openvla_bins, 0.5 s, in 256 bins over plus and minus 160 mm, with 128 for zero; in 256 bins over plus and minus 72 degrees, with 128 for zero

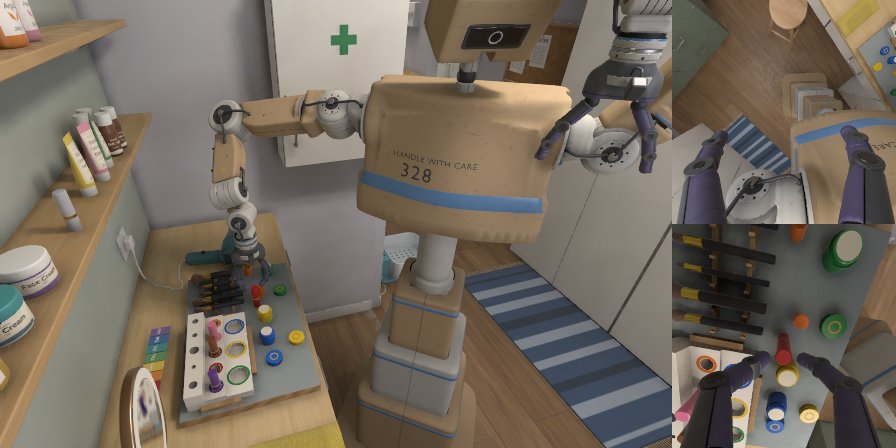R -243 179 1075, 1 84 54, 90 -24 36, 30, tips 0 -24 146, 0 23 147. L 419 -108 595, 1 84 54, -93 -20 32, 126, tips 0 75 146, 0 -74 147. Base. Camera 1620, -1 -84 -54

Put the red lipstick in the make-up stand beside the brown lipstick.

128 136 133 128 128 128 57 128 130 128 128 125 128 128 128 128 128 128 128 255 128 128 128 128 128 128 128 128 128
